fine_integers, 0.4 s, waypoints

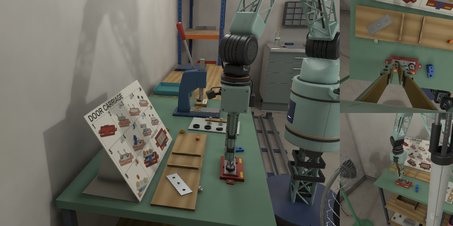R 468 652 890, 0 0 -100, 0 -100 0, 13. Base. Camera 505 1465 1338, 19 -91 -36, -98 -20 -1
46804,65214,88972,31381,-24,-18,1296,0,0,0

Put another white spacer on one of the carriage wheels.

46822,65169,88191,31619,-23,34,776,1,6,0
